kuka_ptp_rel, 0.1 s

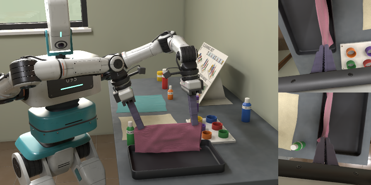R joints 114 5 -96 91 -76 69 29, 432 123 128, 19 29 -94, 84 -54 0, 3. L joints 125 47 -118 87 -72 81 -88, 545 298 129, 18 -1 -98, -83 54 -15, 2. Torso joints 213. Base. Camera 1357 -613 654, -74 59 -32, 63 78 -2

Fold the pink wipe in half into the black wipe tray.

R: PTP_REL {A1 -1.31, A2 0.72, A3 -0.89, A4 -0.56, A5 -0.86, A6 -0.73, A7 -1.42}
R: GRIP(4.0)
L: PTP_REL {A1 -1.94, A2 -1.82, A3 0.14, A4 -2.07, A5 -0.19, A6 -1.27, A7 -0.17}
L: GRIP(0.0)
